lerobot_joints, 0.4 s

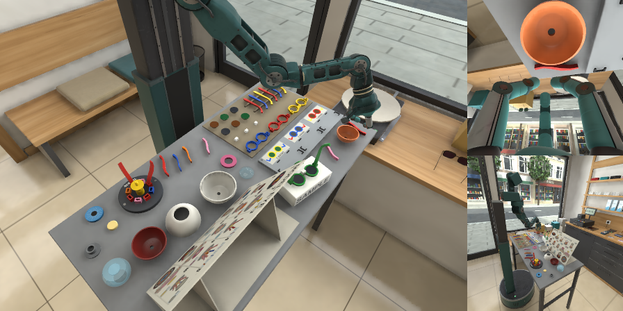R joints -42 37 67 -26 -79 -89, 527 392 72, 11 44 -89, -76 61 21, 22, tips 0 -19 152, 17 10 152, -17 10 152. Torso joints 731. Base. Camera 697 -514 759, -44 49 -75, 73 68 1
{"j1.pos": -42.2, "j2.pos": 37.1, "j3.pos": 66.6, "j4.pos": -25.7, "j5.pos": -79.4, "j6.pos": -88.7, "grip.pos": 15, "thumb_x.pos": 0.0, "thumb_y.pos": -19.4, "thumb_z.pos": 152.1, "index_x.pos": 16.8, "index_y.pos": 9.7, "index_z.pos": 152.5, "middle_x.pos": -16.9, "middle_y.pos": 9.8, "middle_z.pos": 152.1, "t1.pos": 731.4, "forward.pos": 0.0, "left.pos": 0.0, "turn_left.pos": 0.0}

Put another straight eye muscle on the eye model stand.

{"j1.pos": -46.3, "j2.pos": 41.4, "j3.pos": 58.4, "j4.pos": -25.2, "j5.pos": -69.6, "j6.pos": -119.1, "grip.pos": 15, "thumb_x.pos": 0.0, "thumb_y.pos": -19.4, "thumb_z.pos": 152.1, "index_x.pos": 17.0, "index_y.pos": 9.6, "index_z.pos": 152.4, "middle_x.pos": -17.1, "middle_y.pos": 9.7, "middle_z.pos": 152.1, "t1.pos": 731.3, "forward.pos": 0.0, "left.pos": 0.0, "turn_left.pos": 0.0}
